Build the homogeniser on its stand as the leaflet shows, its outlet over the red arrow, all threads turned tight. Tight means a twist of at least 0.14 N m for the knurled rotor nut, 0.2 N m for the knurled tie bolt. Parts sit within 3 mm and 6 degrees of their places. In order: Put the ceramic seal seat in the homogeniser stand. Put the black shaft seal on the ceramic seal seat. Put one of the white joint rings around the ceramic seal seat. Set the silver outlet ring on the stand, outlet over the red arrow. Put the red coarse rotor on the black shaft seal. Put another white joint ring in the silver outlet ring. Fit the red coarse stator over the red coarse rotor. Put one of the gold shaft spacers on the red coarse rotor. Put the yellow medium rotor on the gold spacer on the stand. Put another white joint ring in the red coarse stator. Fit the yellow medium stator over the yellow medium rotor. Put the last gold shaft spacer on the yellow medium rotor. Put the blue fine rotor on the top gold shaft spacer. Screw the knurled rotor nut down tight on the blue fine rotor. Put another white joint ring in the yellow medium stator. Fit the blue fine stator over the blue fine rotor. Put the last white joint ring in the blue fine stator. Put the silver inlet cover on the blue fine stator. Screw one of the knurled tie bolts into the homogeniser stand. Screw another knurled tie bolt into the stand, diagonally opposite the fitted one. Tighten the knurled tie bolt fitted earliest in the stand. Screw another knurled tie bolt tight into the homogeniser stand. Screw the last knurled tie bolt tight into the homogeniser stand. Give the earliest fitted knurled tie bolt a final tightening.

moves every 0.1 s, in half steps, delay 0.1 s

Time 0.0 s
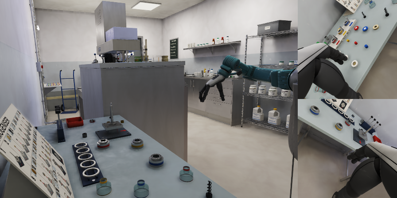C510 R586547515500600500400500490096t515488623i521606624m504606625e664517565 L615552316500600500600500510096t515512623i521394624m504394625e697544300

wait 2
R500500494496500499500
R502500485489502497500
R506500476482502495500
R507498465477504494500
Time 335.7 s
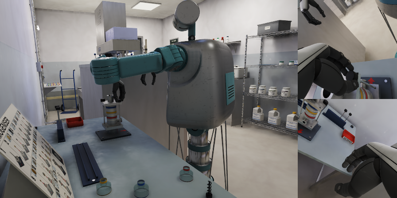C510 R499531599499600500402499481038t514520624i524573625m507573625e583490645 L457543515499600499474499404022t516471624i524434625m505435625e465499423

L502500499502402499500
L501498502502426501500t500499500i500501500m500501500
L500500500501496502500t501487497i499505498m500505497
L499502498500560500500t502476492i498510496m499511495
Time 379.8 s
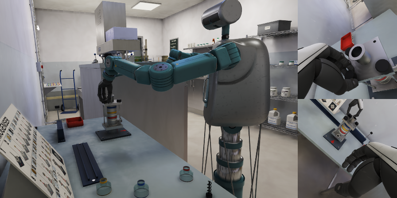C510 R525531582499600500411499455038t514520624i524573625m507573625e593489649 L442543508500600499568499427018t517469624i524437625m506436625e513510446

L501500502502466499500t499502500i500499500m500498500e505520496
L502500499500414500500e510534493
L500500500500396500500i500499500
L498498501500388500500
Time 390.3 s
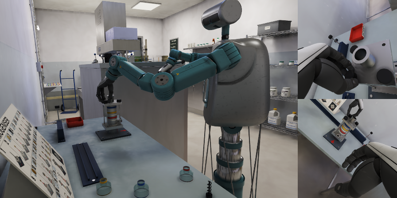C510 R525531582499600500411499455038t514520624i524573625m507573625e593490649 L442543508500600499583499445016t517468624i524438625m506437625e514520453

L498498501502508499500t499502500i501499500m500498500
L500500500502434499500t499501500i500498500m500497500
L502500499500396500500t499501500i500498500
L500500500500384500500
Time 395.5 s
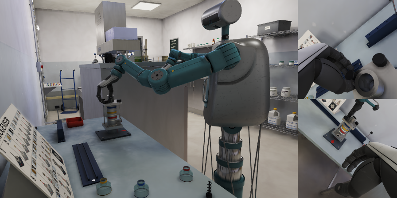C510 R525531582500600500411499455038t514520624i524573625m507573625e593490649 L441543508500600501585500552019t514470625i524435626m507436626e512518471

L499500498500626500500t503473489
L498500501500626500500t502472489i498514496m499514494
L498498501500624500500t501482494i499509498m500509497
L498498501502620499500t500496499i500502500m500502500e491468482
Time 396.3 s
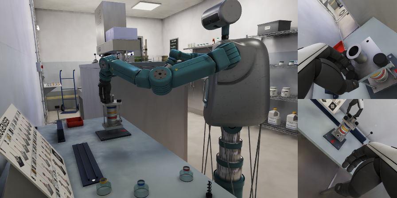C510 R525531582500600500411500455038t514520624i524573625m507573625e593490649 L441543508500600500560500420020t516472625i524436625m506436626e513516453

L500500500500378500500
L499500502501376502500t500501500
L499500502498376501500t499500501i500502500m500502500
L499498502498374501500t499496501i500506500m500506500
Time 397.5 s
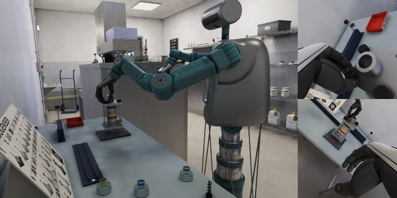C510 R525531582499600500411499455038t514520624i524573625m507573625e593490649 L442544508500600499595499469016t516468624i524438625m506437625e515521454

L499498498502618499500t500501500i500499500m501500500e485456492
L498498499502568501500t500502500i500499500m501499500e488462493
L498498499502482501500t500502500i500499500m500499500
L500498500500416500500t499502500i500498500m500498500
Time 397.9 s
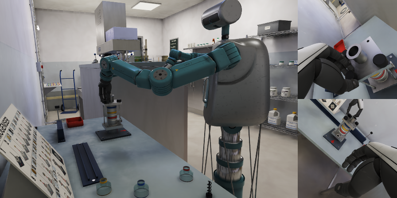C510 R525531582500600500411500455038t514520624i524573625m507573625e593490649 L442543508500600500559500419020t517471625i524436625m506436625e513515452

L502500499500390500500i500498500m500497500
L501500502500382500500i500498500
L499500502500378500500m500499500
L499498502501376502500t499496500i500504500m500504500
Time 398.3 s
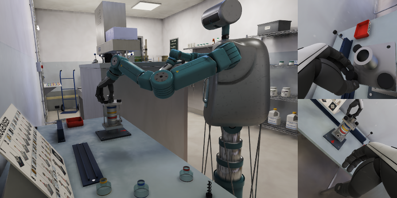C510 R525531582500600500411500455038t514520624i524573625m507573625e593490649 L442543508501600500599499486024t516472625i524434626m507433625e513518456

L499500502501374502500t499494500i500505500m500505500
L501500502498386501500t499497500i500506500m500506500
L501500502498430499500i500501499m500501499
L502500501498474499500t502486496i499506498m499506497
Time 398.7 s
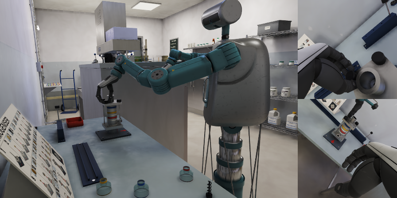C510 R525531582500600500411500455038t514520624i524573625m507573625e593489649 L441543508500600501578500563019t514471625i524437626m507436626e512514475

Lt504475491i498510496m499511495
Lt504472489i497513496m499513494
Lt504472489i497514495m500514494
L498498499500530500500i497515495e498508463
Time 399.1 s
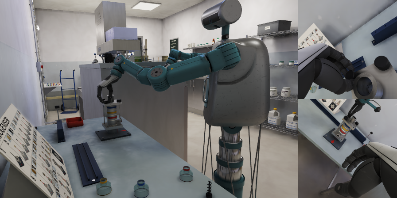C510 R525531582500600500411500455038t514520624i524573625m507573625e593489649 L442543508500600500574500567016t515468624i524437625m506437625e512514476

L498498499500578500500
L499500498500612500500t504473489i498514495
L499500498502624499500t504474490i498513496m499512495
L500500500502626499500
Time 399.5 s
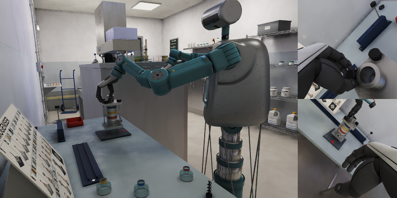C510 R525531582499600500411499455038t514520624i524573625m507573625e593490649 L442543508500600500599500516016t515469624i525438625m507437625e513519458

L500500500500624500500t503476491i497512496m499511496
L500500500500618500500t501488496i499506498m500505498e498476465
L500500500502612499500t499500500i500501500m501500500
L500498500504582499500t500501500i500499500m501499500
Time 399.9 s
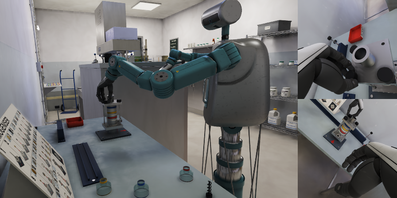C510 R525531582500600500411499455038t514520624i524573625m507573625e593490649 L442543508500600499582499443016t516469624i524437626m506437625e514517450

L501500502502504499500t500502500i500499500m500498500e502508506
L501500502500428500500t500501500i500498500m500498500e511528495
L502500499498390501500t500502500i500497500m500497500
L500498500501382502500
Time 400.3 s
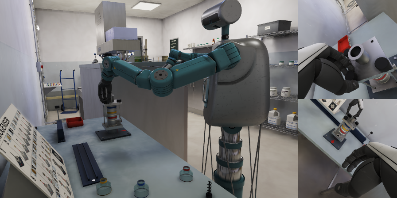C510 R525531582500600500411500455038t514520624i524573625m507573625e593489649 L442543508501600500582499443022t516472625i525435626m506434625e514518451

L499500502501380502500
L499500502498376501500t500496500i499504500m500503500
L499498502498374501500t500493500i499506500m500505500
L501498502498386501500i499506500m500505500
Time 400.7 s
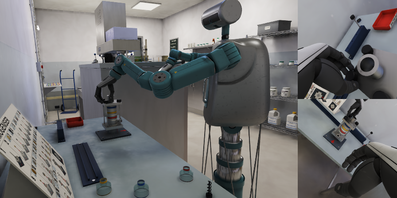C510 R525531582500600500411500455038t514520624i524573625m507573625e593490649 L442543508501600501599499515024t515473625i524434626m506433625e513519460

L500498500498466501500t500499500i500502500
L500500500498558501500t501489497i499506498m500505498
L501502498498612501500t502480493i498510496m499510495e507522400
L501500498498624501500t501482494i499508497m500508496
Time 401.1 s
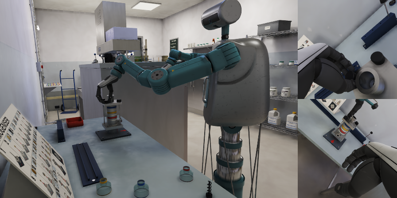C510 R525531582500600500411499455038t514520624i524573625m507573625e593490649 L441543508500600500595500530018t516470625i524438626m506436626e513519462

L501500498500626500500t501482493i499509497
L499500498502624499500t500485495i499508498m500507497
L499498498502620499500t500494499i499503499m500503499
L498498499502612499500t500501500i499499500m499500500e487462504
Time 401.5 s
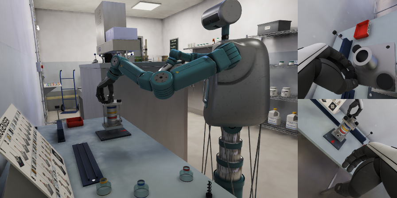C510 R525531582499600500411499455038t514520624i524573625m507573625e593490649 L442544508500600499589499454016t516469624i525438625m506436625e514518451

L498498501502554501500t500501500i499499500m500499500e493486510
L500498500501468502500t500501500i500498500m500498500
L500500500500408500500t499501500i500497500m500497500
L500500500500384500500t500502500i500497500m500497500
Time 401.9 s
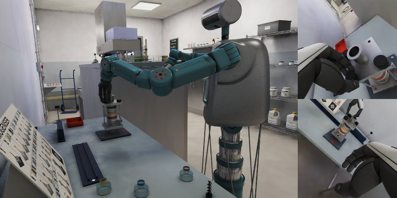C510 R525531582500600500411500455038t514520624i524573625m507573625e593490649 L442543508500600500568500427021t516472625i524436626m506435625e513516451

L500500500500376500500
L499500502500374500500t500502500i500499500m500501500
L499498502500374500500t499493500i500506500m500505500
L499500502500374500500t499493500
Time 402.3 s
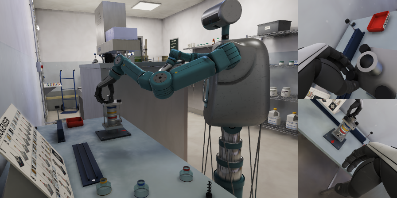C510 R525531582500600500411500455038t514520624i524573625m507573625e593490649 L441543508500600501599500515025t516473625i524433626m506433625e513518463

L501500502498420501500i500506500m500505500
L502500501498514501500t501493498i499503499m500502499
L502502499498590501500t503483494i498508497m500507496
L501502498500620500500t504476491i498512496m500511495
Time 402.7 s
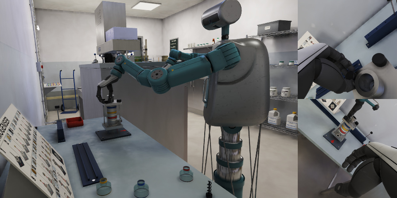C510 R525531583500600500411499455038t514520624i524573625m507573625e593490649 L441543508500600500587500549019t514470625i524437626m506436626e512517469

L501500498499626498500t502478492m500510496
L499500498499626498500t501476492i498513496m500511496
L500500500502622499500t500487496i498507498m500506498
L500498500502616499500t500499500i499500500m500501500e490466486
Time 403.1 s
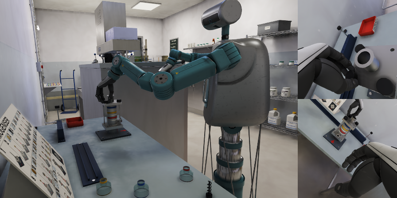C510 R525531582500600500411499455038t514520624i524573625m507573625e593490649 L442543508500600499589499455016t517469625i524438626m506437625e514519451

L498498501502592499500t500501500i500499500m500499500
L498500501502512499500t500502500i500498500m500498500e500502508
L500500500500432500500t499502500i500498500m500498500
L502500499500390500500t499502500i500497500m500497500
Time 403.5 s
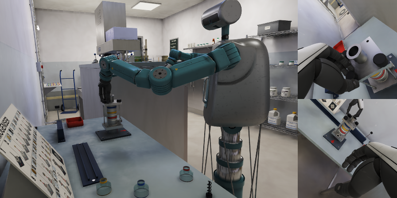C510 R525531582500600500411499455038t514520624i524573625m507573625e593490649 L442543508501600499568499427021t517472625i524436626m506435625e514518452

L500500500501380502500
L499500502501376502500
L499500502500374500500t499495499i500505499m500502500
L499498502500374500500t499493499i500508499m500505500
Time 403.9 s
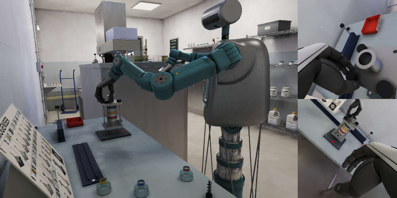C510 R525531582500600500411500455038t514520624i524573625m507573625e593490649 L442543508500600500600500504025t516473625i524433626m506433625e513520461

L501498502498386501500m500505500
L501498502498464501500t500499500i499500500m500505500
L500500500498558501500t501494499i499503499m500502499
L501502498498612501500t503483495i498509497m500508496
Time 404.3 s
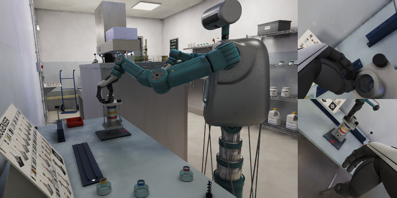C510 R525531582500600500411500455038t514520624i524573625m507573625e593490649 L441543508500600501583500555019t514471625i524437626m506436626e512517472

L501500498500624500500t503473490i498514495m499512494e510512404
L502500499499626498500t501473489
L499500498500624500500t500479492i498511496m499509496
L499498498502620499500t500493498i499504499m501504499
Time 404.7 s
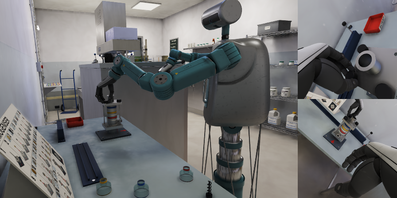C510 R525531582499600500411499455038t514520624i524573625m507573625e593490649 L442543508500600499597499475016t516468624i524438625m506437625e514520454

L498498499502612499500t500501500i500499500m501500500
L498498501502554499500t500502500i500498500m501499500e494488514
L500500500502466499500t500502500i500498500m500498500e507524504
L500500500500402500500t499502500i500497500m500497500
